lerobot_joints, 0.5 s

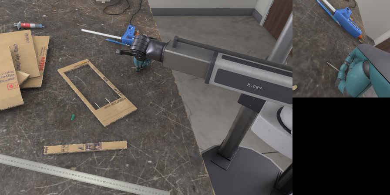R joints 76 89 145 -36 -81 80, 112 -673 -6, 0 0 -100, -88 -47 0, 0, tips 17 41 103, 20 53 102, 6 36 86, -8 31 78, -18 32 70. Torso joints 506. Camera 855 -143 717, -60 -38 -70, -59 80 7
{"j1.pos": 75.8, "j2.pos": 89.0, "j3.pos": 145.5, "j4.pos": -36.3, "j5.pos": -80.7, "j6.pos": 79.5, "grip.pos": 0, "thumb_x.pos": 17.5, "thumb_y.pos": 41.1, "thumb_z.pos": 102.8, "index_x.pos": 19.7, "index_y.pos": 53.1, "index_z.pos": 102.3, "middle_x.pos": 6.2, "middle_y.pos": 35.8, "middle_z.pos": 86.5, "ring_x.pos": -8.5, "ring_y.pos": 31.1, "ring_z.pos": 78.4, "little_x.pos": -18.1, "little_y.pos": 32.4, "little_z.pos": 70.4, "t1.pos": 505.6}

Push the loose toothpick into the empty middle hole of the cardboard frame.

{"j1.pos": 75.8, "j2.pos": 88.7, "j3.pos": 146.0, "j4.pos": -36.3, "j5.pos": -80.5, "j6.pos": 79.7, "grip.pos": 0, "thumb_x.pos": 20.5, "thumb_y.pos": 59.4, "thumb_z.pos": 89.6, "index_x.pos": 23.7, "index_y.pos": 37.1, "index_z.pos": 89.3, "middle_x.pos": 6.3, "middle_y.pos": 32.4, "middle_z.pos": 78.1, "ring_x.pos": -8.3, "ring_y.pos": 29.0, "ring_z.pos": 70.5, "little_x.pos": -15.7, "little_y.pos": 30.8, "little_z.pos": 61.8, "t1.pos": 505.5}
